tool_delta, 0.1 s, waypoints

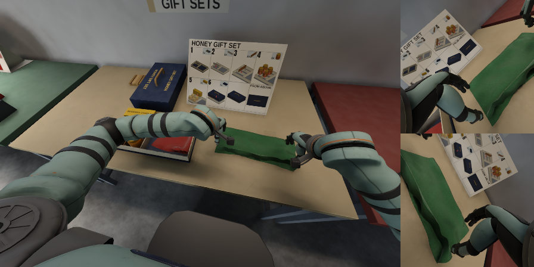R 308 430 223, 17 99 -1, 5 0 100, 53, tips 13 7 104, 18 72 105, 3 72 105. L 60 431 294, 13 99 -4, -37 1 -93, 53, tips 12 -7 105, 18 -72 105, 3 -72 105. Base. Camera 512, -3 81 58, 100 4 0

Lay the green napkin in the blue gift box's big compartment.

R498500500500500500503t500498500i500501500m500501500 L497500499500499510503t500502500i500499500m500498500 B500499500
